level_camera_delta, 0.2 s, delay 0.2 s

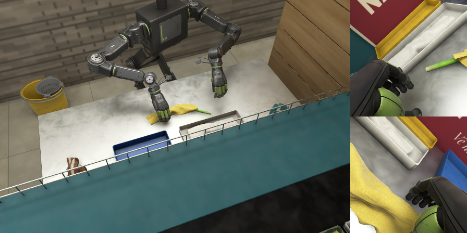R -89 1280 1078, 2 100 -2, 48 -3 -88, 62, tips 15 8 124, 21 85 125, 4 85 125, -13 86 121, -28 88 109. L 200 1226 1186, -1 100 -7, -19 7 98, 36, tips 15 -22 124, 21 -72 125, 4 -74 125, -12 -73 122, -28 -75 109. Base. Camera 2164, -2 77 64, 100 2 0

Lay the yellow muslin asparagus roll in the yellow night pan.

R496504497500499500500t500501500i500499500m500499500r500499500l500500500 L470523439503519501494t500495500i500503500m500502500r500502500l500501500 B500500500
